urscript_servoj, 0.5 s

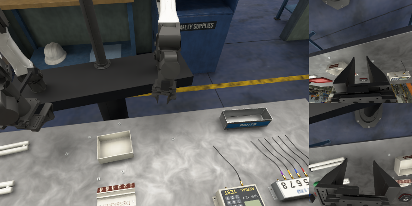R joints 13 11 95 75 89 32, 328 -214 119, -1 1 -100, 32 95 0, 75. L joints 14 -7 123 42 84 -5, 336 219 78, 35 -19 -92, 35 93 -6, 34. Camera 797 66 645, -62 16 -77, 25 97 0
servoj([0.2235, 0.1863, 1.6534, 1.3136, 1.5618, 0.5516]) # right
rq_move(0) # right
servoj([0.2390, -0.1219, 2.1420, 0.7274, 1.4688, -0.0881]) # left
rq_move(140) # left

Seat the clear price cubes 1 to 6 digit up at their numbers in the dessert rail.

servoj([-0.0468, 0.2064, 1.6103, 1.3102, 1.5611, 0.4085]) # right
servoj([0.5766, -0.0718, 2.2267, 0.3924, 1.5745, 0.0621]) # left
rq_move(173) # left
